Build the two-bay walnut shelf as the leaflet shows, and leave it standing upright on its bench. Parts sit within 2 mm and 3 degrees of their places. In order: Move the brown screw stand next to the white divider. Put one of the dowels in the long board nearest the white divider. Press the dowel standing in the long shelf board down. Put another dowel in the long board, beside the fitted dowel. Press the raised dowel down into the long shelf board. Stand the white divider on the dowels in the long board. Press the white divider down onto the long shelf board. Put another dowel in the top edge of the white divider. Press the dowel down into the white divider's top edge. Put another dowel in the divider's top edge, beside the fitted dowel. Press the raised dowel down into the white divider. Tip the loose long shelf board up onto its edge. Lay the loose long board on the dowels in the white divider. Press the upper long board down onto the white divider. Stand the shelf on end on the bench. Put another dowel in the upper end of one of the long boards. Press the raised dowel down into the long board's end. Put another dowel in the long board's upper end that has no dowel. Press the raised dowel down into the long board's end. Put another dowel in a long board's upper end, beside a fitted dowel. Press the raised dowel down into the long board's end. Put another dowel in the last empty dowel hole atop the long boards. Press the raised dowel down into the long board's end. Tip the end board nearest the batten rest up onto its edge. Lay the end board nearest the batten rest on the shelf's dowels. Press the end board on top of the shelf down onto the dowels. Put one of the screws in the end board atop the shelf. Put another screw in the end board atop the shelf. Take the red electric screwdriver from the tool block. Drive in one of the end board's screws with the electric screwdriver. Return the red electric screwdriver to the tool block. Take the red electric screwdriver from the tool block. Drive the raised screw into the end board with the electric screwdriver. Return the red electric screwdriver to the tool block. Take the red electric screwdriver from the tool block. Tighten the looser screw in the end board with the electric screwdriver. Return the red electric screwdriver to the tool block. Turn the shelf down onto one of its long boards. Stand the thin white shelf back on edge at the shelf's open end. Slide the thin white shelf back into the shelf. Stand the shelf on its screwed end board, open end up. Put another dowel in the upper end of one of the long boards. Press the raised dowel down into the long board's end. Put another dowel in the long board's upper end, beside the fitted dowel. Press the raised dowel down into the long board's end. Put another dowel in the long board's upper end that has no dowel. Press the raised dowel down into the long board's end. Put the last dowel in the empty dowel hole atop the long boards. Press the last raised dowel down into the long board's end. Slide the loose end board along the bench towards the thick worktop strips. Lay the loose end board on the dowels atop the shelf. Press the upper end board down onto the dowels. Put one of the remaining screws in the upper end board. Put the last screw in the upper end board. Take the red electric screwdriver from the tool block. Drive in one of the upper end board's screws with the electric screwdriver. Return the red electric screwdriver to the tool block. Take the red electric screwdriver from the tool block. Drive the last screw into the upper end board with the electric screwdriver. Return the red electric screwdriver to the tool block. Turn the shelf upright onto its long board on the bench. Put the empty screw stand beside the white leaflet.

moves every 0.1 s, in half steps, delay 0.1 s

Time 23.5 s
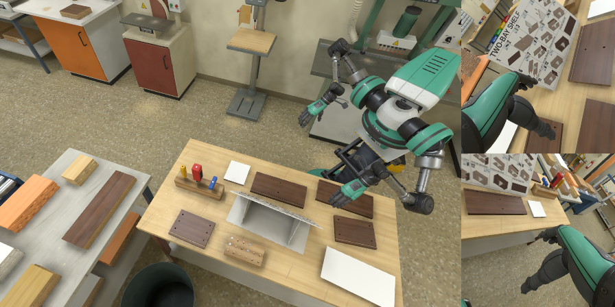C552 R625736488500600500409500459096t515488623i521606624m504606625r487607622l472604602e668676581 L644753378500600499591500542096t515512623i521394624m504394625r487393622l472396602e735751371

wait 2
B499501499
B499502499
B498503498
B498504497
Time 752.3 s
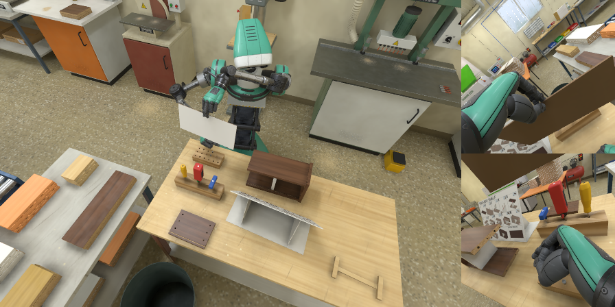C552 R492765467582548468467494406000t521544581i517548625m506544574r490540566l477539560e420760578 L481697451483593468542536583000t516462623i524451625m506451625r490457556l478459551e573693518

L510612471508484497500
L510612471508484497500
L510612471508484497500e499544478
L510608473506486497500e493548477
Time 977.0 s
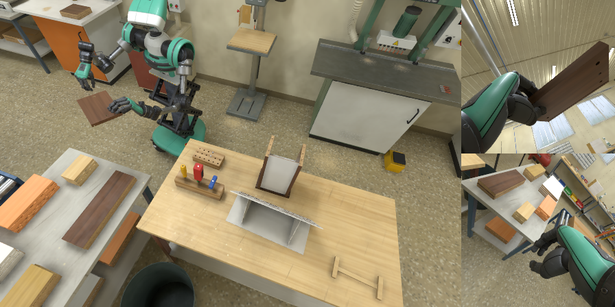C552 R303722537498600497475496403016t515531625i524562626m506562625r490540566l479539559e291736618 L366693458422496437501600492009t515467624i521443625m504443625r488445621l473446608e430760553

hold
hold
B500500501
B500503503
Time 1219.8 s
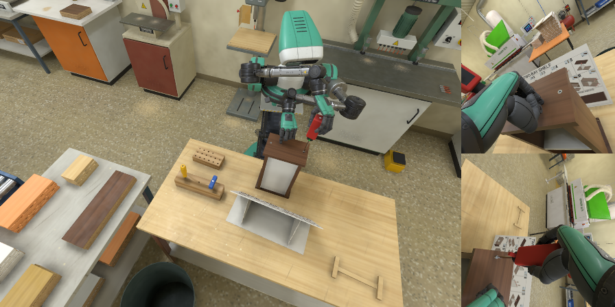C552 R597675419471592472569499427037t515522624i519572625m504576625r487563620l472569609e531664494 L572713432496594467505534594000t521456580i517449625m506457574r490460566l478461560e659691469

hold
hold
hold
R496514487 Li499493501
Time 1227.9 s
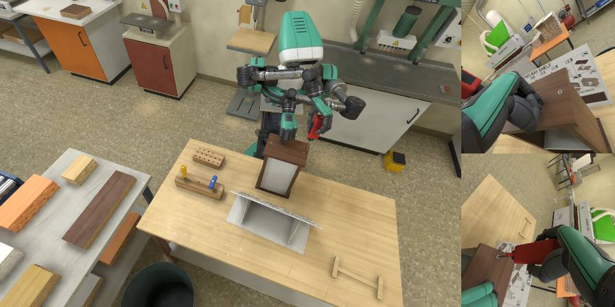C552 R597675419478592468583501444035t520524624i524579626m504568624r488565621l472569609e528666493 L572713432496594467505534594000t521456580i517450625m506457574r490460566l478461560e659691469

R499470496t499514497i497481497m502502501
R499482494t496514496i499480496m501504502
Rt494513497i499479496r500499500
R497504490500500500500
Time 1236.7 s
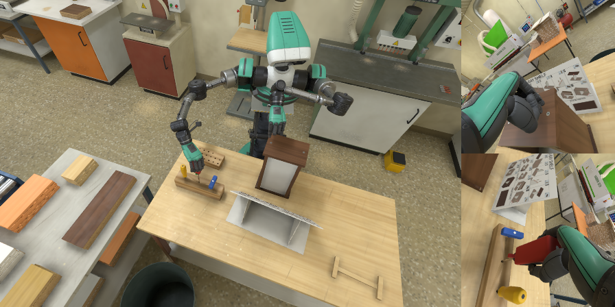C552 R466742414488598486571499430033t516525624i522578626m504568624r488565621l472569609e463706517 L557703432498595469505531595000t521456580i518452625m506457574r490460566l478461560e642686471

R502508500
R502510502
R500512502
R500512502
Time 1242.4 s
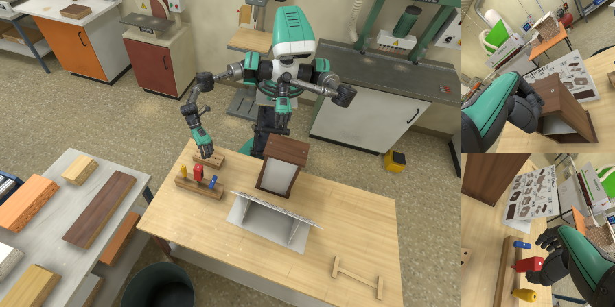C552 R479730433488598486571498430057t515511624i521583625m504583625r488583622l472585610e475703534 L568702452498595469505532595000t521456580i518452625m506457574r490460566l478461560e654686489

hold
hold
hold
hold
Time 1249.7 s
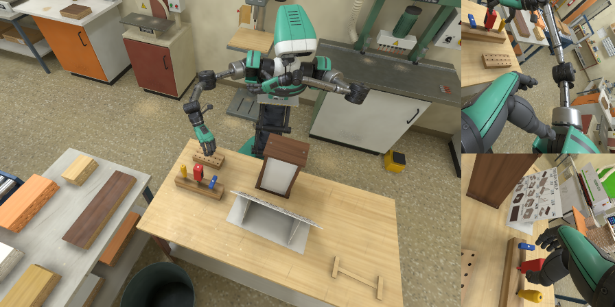C552 R479731433489598486571498430057t515511624i521583625m504583625r488583622l472585610e476703535 L542685521438509578570462560096t516512623i521396625m504394625r487393621l472395602e674691493

L510440441575476554500e522568499
L514466421576470548500e516568500
L518494408575464542500e514568502
L526522397574458534500e509568505
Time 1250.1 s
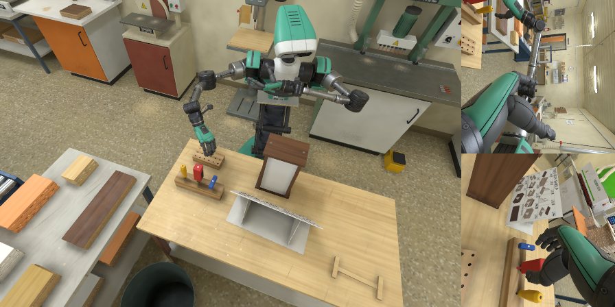C552 R479731433489598486571499430057t515511624i521583625m504583625r488583622l472585610e476703535 L544672507434447553575459553096t516512623i521396625m504394625r487393621l472395602e677705493

L533550389573452526500e509566509
L541578390572450518500e509562511
L546602399569448509500e508558513
L552622412566448501500e508556515
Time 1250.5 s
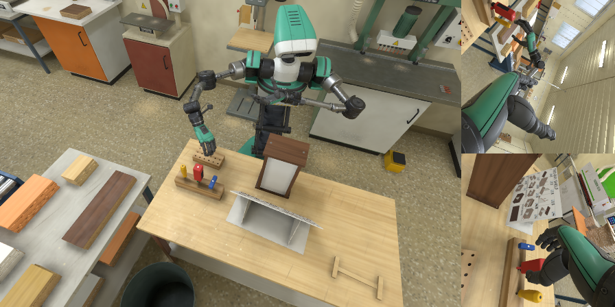C552 R479731433489598486571499430057t515511624i521583625m504583625r488583622l472585610e476703535 L552683481437422494565444552096t516512623i521396625m504394625r487393621l472395602e679718496

L558632431563448494500e508552517
L561642450560452488500e508550519
L565640468555456481500e507546521
L567636485549458478500
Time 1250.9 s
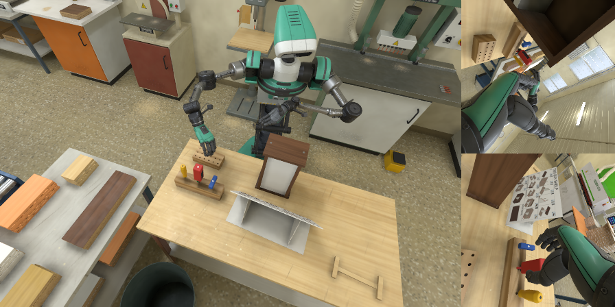C552 R479731433489598486571499430057t515511624i521583625m504583625r488583622l472585610e476703535 L565712466445440441543420541096t516512623i521396625m504394625r487393621l472395602e682728500

L566628503546462476500
L563618514542468475500
L558602522538472475500e504530517
L553586525531476476500e502530516
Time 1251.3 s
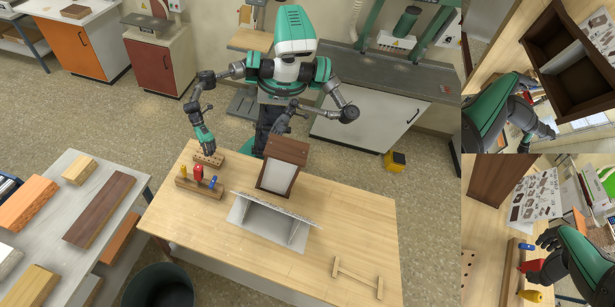C552 R479731433489598486571499430057t515511624i521583625m504583625r488583622l472585610e476703535 L579740465456472415519404521096t516512623i521396625m504394625r487393621l472395602e683735504

L547570528527482479500e502524514
L539556525520486483500
L530542520516488486500
L520526515511492489500
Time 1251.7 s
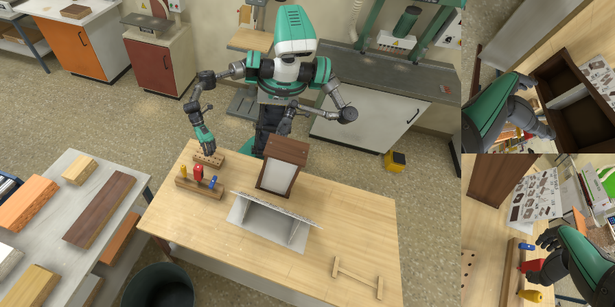C552 R479731433489598486571499430057t515511624i521583625m504583625r488583622l472585610e476703535 L589755470465494407503400505096t516512623i521396625m504394625r487393621l472395602e684739506

L511514510507496495500
hold
hold
hold
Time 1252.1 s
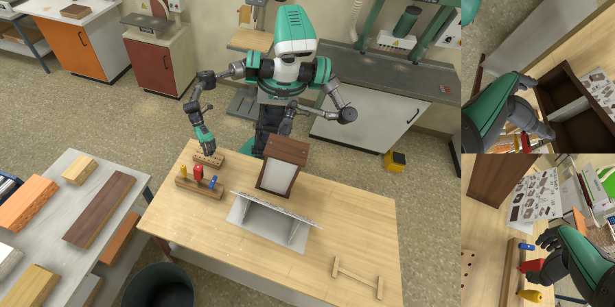C552 R479731433489598486571499430057t515511624i521583625m504583625r488583622l472585610e476703535 L591758472467499405499400501096t516512623i521396625m504394625r487393621l472395602e684739506

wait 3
L497500473t499492502i500502501m500503501r500503500l500502501
L493500443t499487502i500508501m500508501r500509500l501506503
L489500414t500484501i500512501m500512500r500513500l501508504
L489500402t500488500i500511500m500511500r500513500
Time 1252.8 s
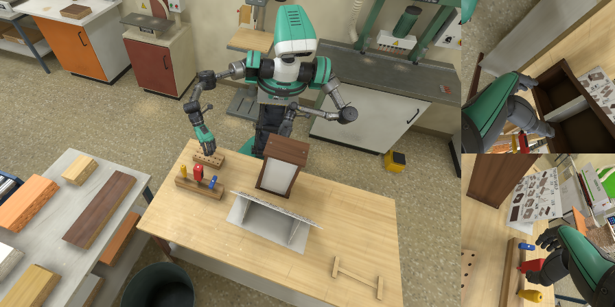C552 R479731433488598486571499430057t515511624i521583625m504583625r488583622l472585610e476703535 L590758464467499405499400501087t515503625i521402626m504399626r487399621l472399604e683737505

L489500414t500491499i500509499m500511499r500513500l500505503
L492500436t500489500i500510500m500512500r500513500l500506503
L496498467t500493500i500511500m500512500r500512500l500509503
L499498490t500494500i500505500m500511500r500505500l500512502
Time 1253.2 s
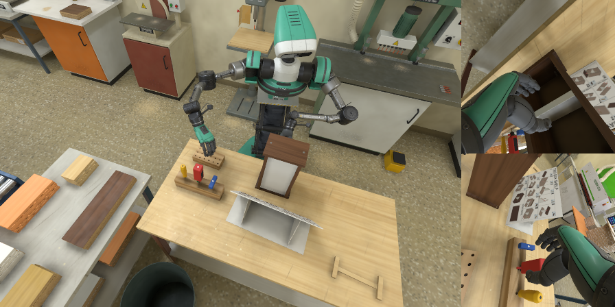C552 R479731433488598486571499430057t515511624i521583625m504583625r488583622l472585610e476703535 L588758447468499405499400501059t515489624i521415626m504414625r487416621l472408608e682735503

Lt500497500i500504500m500505500r500504500l500506501
Lt500501500i500501500m501500500l500505500
Lt500497500i500504500m501500500l500504499
L499500496t500499500i500502500m500501500l500501499
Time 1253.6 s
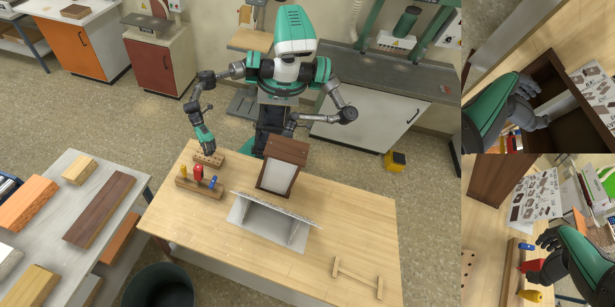C552 R479731433489598486571499430057t515511624i521583625m504583625r488583622l472585610e476703535 L588758447467499405499400501050t515486624i521420626m504421625r488422621l473418610e682735503

L493502479502502500500t500497500l500501500
L485502460502504500500t500496500i500502500m500503500
L481500449500504500500t500499500i501500500m500501500
L479498445t500501500
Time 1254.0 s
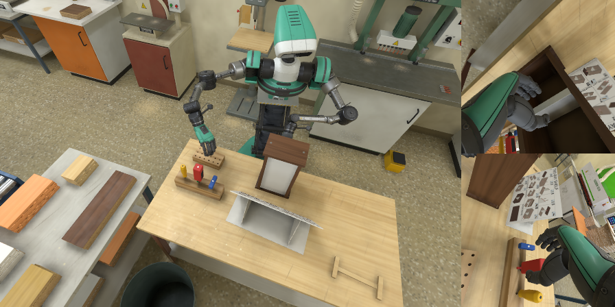C552 R479731433488598486571499430057t515511624i521583625m504583625r488583622l472585610e476703535 L586759441466500406499400500044t515482624i521423626m504423625r488422621l473420609e679734501

L479500443
L479500445
L481498449
L483498457
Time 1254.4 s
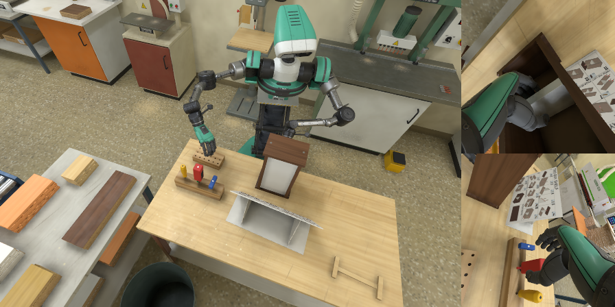C552 R479731433488598486571499430057t515511624i521583625m504583625r488583622l472585610e476703535 L581759429466500406499400501046t515484624i522422626m504423625r488422621l473420609e673733498

L491500477
hold
hold
hold
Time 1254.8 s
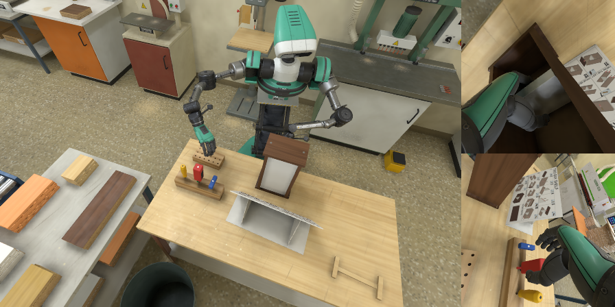C552 R479731433488598486571499430057t515511624i521583625m504583625r488583622l472585610e476703535 L579759425465500406499400501046t515484624i522422626m504423625r488422621l473420609e671733497

hold
Lt500497500i499504500m500504500r500503500l500502500
Lt500495500i499505500m500505500r500505500l500504500
Li500505500m500505500r500505500
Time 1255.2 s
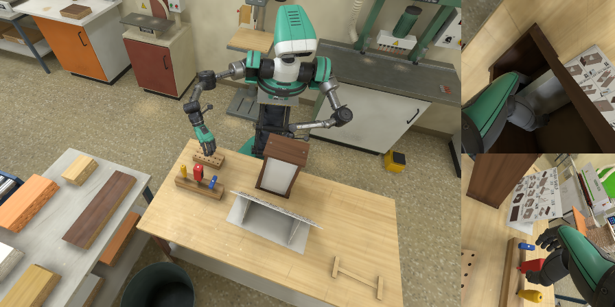C552 R479731433489598486571499430057t515511624i521583625m504583625r488583622l472585610e476703535 L579759425465500406499400501041t515481624i521426626m504426625r488425621l473422609e671733497

Lt500496500i500506500m500505500r500505500l500504500
Lt500496500i500506500m500505500r500505500l500504500
Lt500496500i500506500m500505500r500505500l500504500
Lt500496500i500506500m500505500r500505500l500504500
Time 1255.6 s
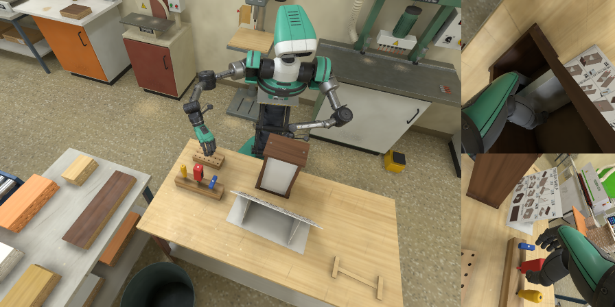C552 R479731433489598486571499430057t515511624i521583625m504583625r488583622l472585610e476703535 L579759425465500406499400501029t515476624i521433626m504432625r488431621l473427609e671733497

Lt500496500i500506500m500505500r500505500l500504500
Lt500496500i500506500m500505500r500505500l500505500
Lt500495500i500506500m500505500r500505500l500505500
Lt500495500i500506500m500505500r500505500l500506500
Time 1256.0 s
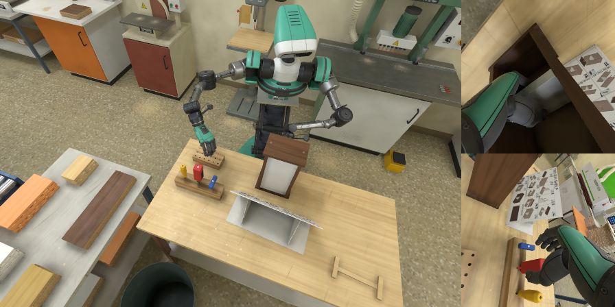C552 R479731433489598486571499430057t515511624i521583625m504583625r488583622l472585610e476703535 L579759425465500406499400501018t515472624i521439626m504438625r488437621l472433610e671733497

Lt500495500i500501500m500505500r500505500l500506500
Lt500495500i500500499m500501500r500505500l500506500
Lt501489497i500509497m500504498r500507500l500508500
Lt503469486i499521492m500509495r501505498l500508500
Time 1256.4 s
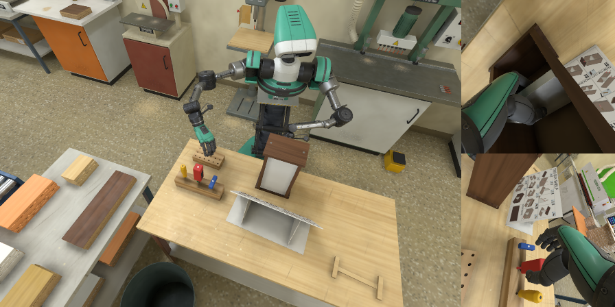C552 R479731433489598486571499430057t515511624i521583625m504583625r488583622l472585610e476703535 L579759425465500406499400501013t515468625i521440626m504440626r487441623l472440610e671733497

Lt507454472i498530486m501515492r501509496
L500496500t508451467i497531484m501515492r501510496l502505498
Lt507450467i497531483m501516492r501508497l502506498
hold
Li497532483r501509496l502505499
hold
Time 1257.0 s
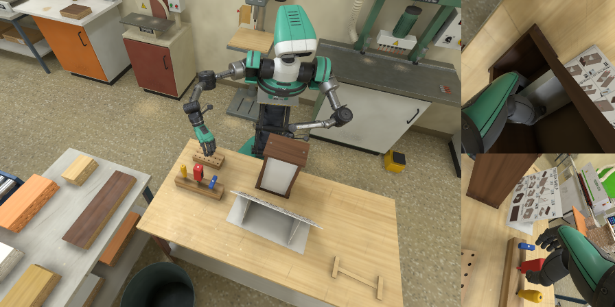C552 R479731433489598486571499430057t515511624i521583625m504583625r488583622l472585610e476703535 L579759425465500406498400501009t516466624i522443626m506442625r487442622l472443610e671733497

hold
L502492500
L502476500
L500456500
L500440500
L498440502
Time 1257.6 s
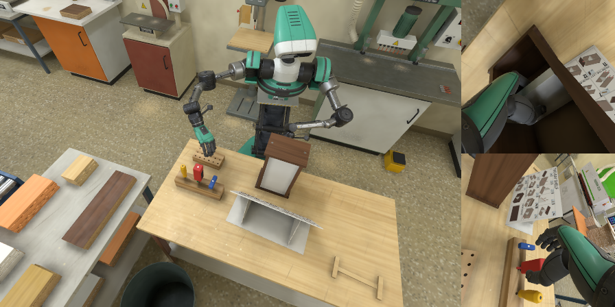C552 R479732432489598487571499430057t515511624i521583625m504583625r488583622l472585610e476703535 L580755424466501406498400500009t517464623i522440627m506441625r487442622l473444610e671731496

L499452504t505454468i497536481r501507497l500503499
hold
Lt502457470i497540479m499518491r501505498l499501500
Lt501458471l500502500
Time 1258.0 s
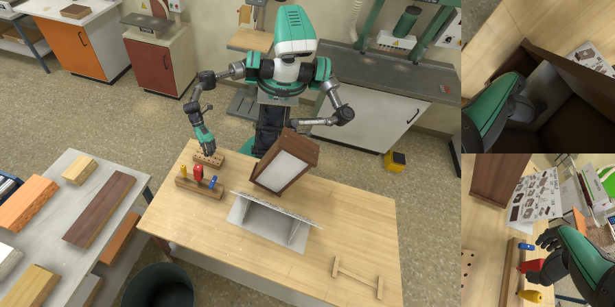C552 R479731433489598487571499430057t515511624i521583625m504583625r488583622l472585610e476703535 L580749424465500406499400500008t521461622i521436628m505441626r487445621l473448609e671729495

Lt502457470i498539480m501517491r501505498
hold
L499488506
L499486506
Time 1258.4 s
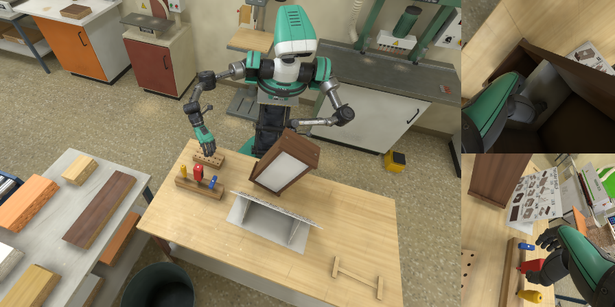C552 R479732433489598487571499430057t515511624i521583625m504583625r488583622l472585610e476703535 L580749424465501406499400500007t522460622i521436628m504441626r488445621l473449609e671729495

L499486506i498539481l500499500
hold
hold
Lt501459471l500501499
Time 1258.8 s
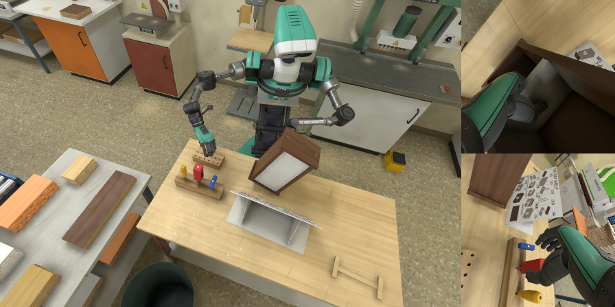C552 R479732433489598487571499430057t515511624i521583625m504583625r488583622l472585610e476703535 L579748425465501406499400500007t523460622i521435628m504441626r488445621l473448609e671729495

hold
hold
hold
hold
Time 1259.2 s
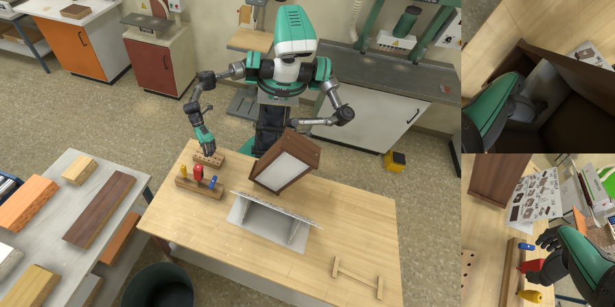C552 R479732433489598487571499430057t515511624i521583625m504583625r488583622l472585610e476703535 L579748425465501406499400500007t523460622i521435628m504441626r488446621l473449608e671729495

hold
L501476504496500497500
L501462504495500491500
L502464502494500483500
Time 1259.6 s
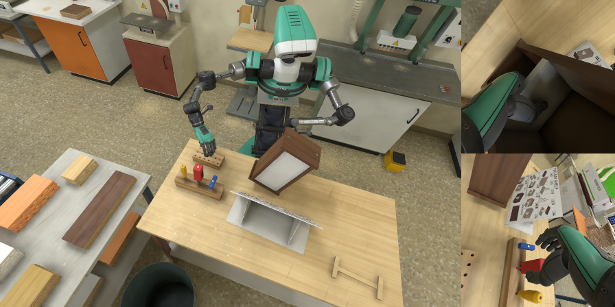C552 R479732433489598487571499430057t515511624i521583625m504583625r488583622l472585610e476703535 L580745425465500406496400501007t523459622i521435628m504441625r488446621l473449608e671727494

L501480504493500475500
L503488504494498471500
L502488502492498471500
L504486501492498473500
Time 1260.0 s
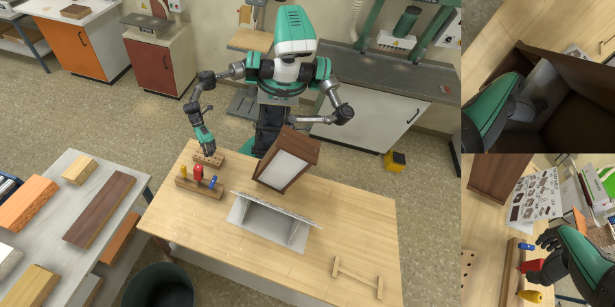C552 R479732433489598487571499430057t515511624i521583625m504583625r488583622l472585610e476703535 L580744424467504406477403505006t524459622i521435628m504441625r488447620l473449608e667724492

L503488504494498473500
L503486504494498471500
L503486504492498471500
L508484501490498472500
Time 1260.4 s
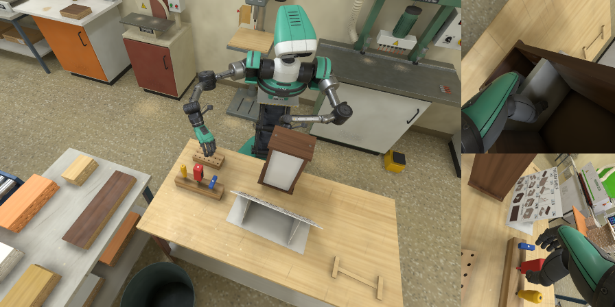C552 R479732433488598487571499430057t515511624i521583625m504583625r488583622l472585610e476703535 L581743424469507405457410508006t524459622i521435628m504441625r488447620l473449608e662720490

L514480500490498472500
L520478499490500472500
L525478497490500472500
L527482497487498474500
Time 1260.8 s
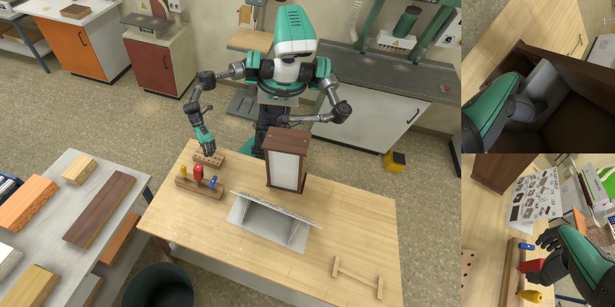C552 R479732433489598487571499430057t515511624i521583625m504583625r488583622l472585610e476703535 L584741423470507405439422513007t523460622i521435628m504441625r488446620l473449608e661717489

L527484497487498474500
L525486497488500472500
L525488497488500472500
L525492497490498472500
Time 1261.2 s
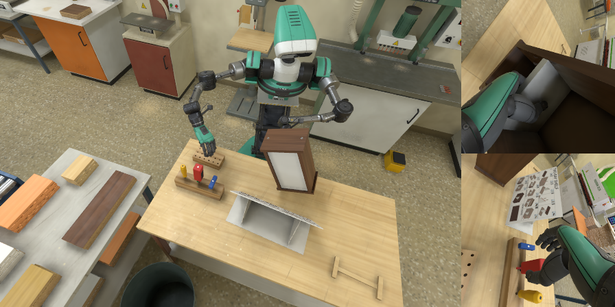C552 R479732433489598487571499430057t515511624i521583625m504583625r488583622l472585610e476703535 L590740422472506404425437519007t523460622i520435628m504441625r488446620l473449608e662714489

L525494497487498474500
L525496497487500474500
L525498497488500472500
L525500497488498472500
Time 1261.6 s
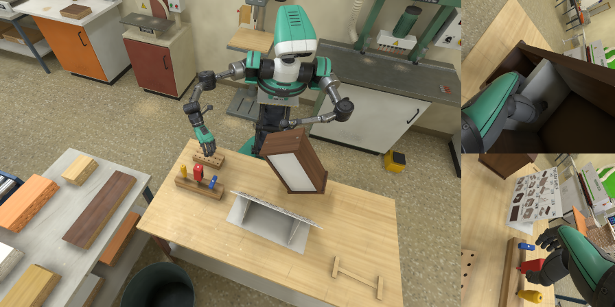C552 R479732433489598487571499430057t515511624i521583625m504583625r488583622l472585610e476703535 L595741420473504404414455522007t523460622i520435628m504441625r488447620l473449608e663713489

L524506499490498472500
L525508497488500472500
L525510497487500474500
L523508497489498476500
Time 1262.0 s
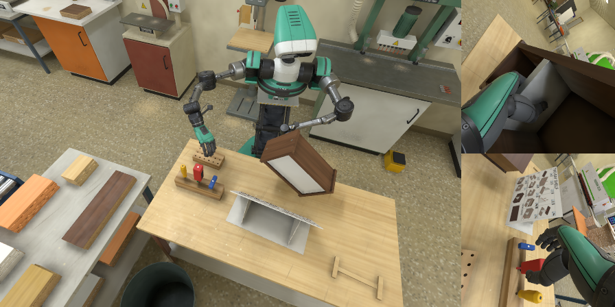C552 R479732433489598487571499430057t515511624i521583625m504583625r488583622l472585610e476703535 L600745419474502403406475524007t523460622i520436628m504442625r488447620l473449608e663713489

L516504500492498481500
L510498501493500489500
hold
hold
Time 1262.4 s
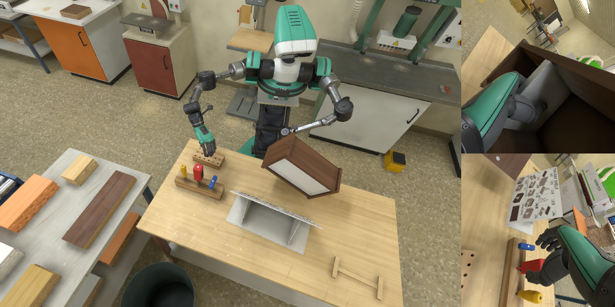C552 R479732433488598487571499430057t515511624i521583625m504583625r488583622l472585610e476703535 L603747418475502403404485525007t522461622i520437627m504442625r488446620l473449608e663713489

hold
hold
hold
hold
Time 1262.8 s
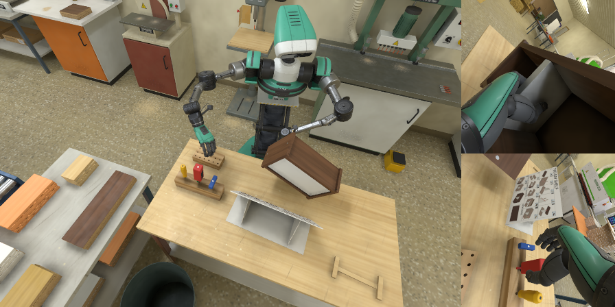C552 R479732433488598487571499430057t515511624i521583625m504583625r488583622l472585610e476703535 L603747418475502403404485525007t522461622i520437627m504442625r488446620l473449608e663713489

hold
hold
hold
hold
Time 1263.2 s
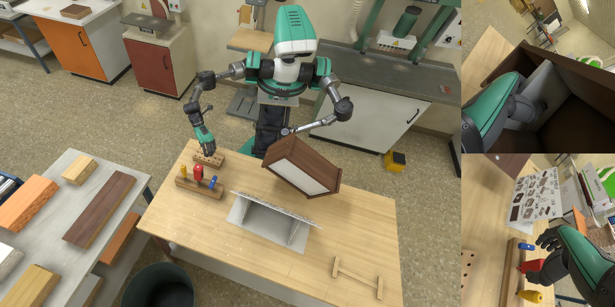C552 R479732433489598487571499430057t515511624i521583625m504583625r488583622l472585610e476703535 L603747418475502403404485525007t522461622i520437627m504442625r488446620l473449608e663713489

hold
hold
hold
hold
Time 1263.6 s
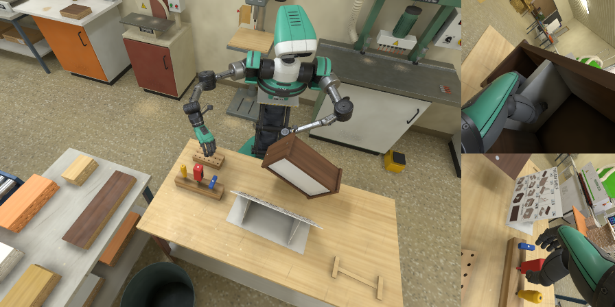C552 R479732433489598487571499430057t515511624i521583625m504583625r488583622l472585610e476703535 L603747418475502403404485525007t522461622i520437627m504442625r488446620l473449608e663713489

hold
L506502503493496495500
L512514502487494490500
L518524498486494486500
L523524497484494482500
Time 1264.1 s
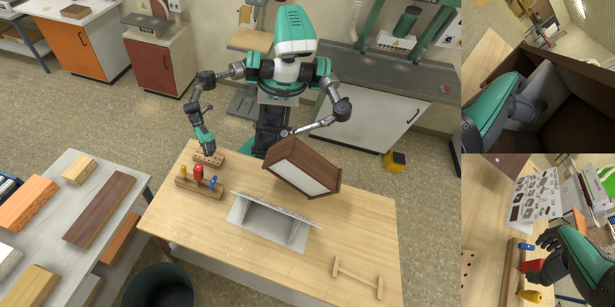C552 R479732433488598487571499430057t515511624i521583625m504583625r488583622l472585610e476703535 L604750418477498403403490523007t522461622i520437627m504442625r488447620l473449608e661716489

L523524497485496480500
L522522499487498478500
L522522499489500476500
L520524499491500475500
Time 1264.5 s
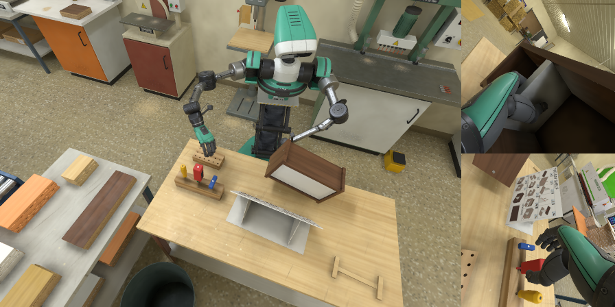C552 R479732433488598487571499430057t515511624i521583625m504583625r488583622l472585610e476703535 L609757416479493402402508520007t522462623i520437627m504442625r488447620l473449608e659720489

L520530499491498477500
L520534499491498477500
L520532499491500479500
L514526500492500485500
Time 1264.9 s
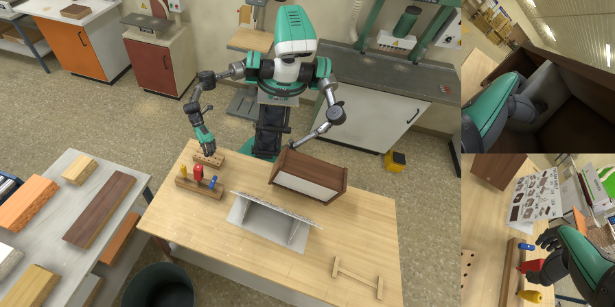C552 R479732433488598487571499430057t515511624i521583625m504583625r488583622l472585610e476703535 L614765415478491403405526519007t522462623i520438627m504443625r488447620l473449608e656725490

L508510501495500491500
hold
hold
L499490504
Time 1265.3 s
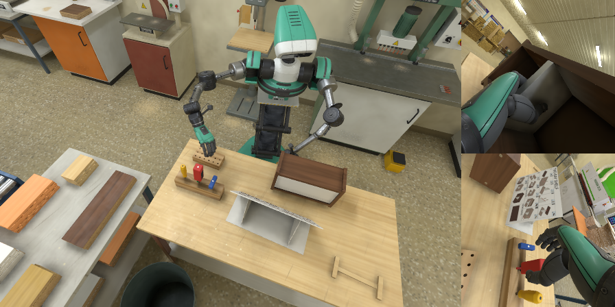C552 R479732433488598487571499430057t515511624i521583625m504583625r488583622l472585610e476703535 L615769415477490403407532519007t521463623i520439627m504443625r488447620l473449608e655727491

hold
hold
L499492504
L499492504
